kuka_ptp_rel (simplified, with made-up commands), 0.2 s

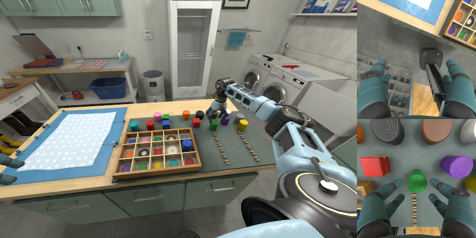R joints 68 62 -64 66 -101 92 -69, 520 -486 99, -1 1 -100, -34 -94 -1, 52, tips 18 -34 131, 19 34 131, -19 34 131, -19 -34 131. L joints 134 67 -103 112 -63 109 -42, 383 285 339, 0 0 -100, 0 -100 0, 112, tips 19 66 131, 19 -66 131, -19 -66 131, -19 66 131. Torso joints 733. Base. Head -26 41. Camera 129 -39 581, 67 -33 -66, -45 -90 0

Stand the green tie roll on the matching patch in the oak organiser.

R: PTP_REL {A1 -0.01, A2 -0.02, A3 0.02, A4 -0.06, A5 -0.01, A6 -0.01, A7 -0.03}
R: GRIP(52.1)
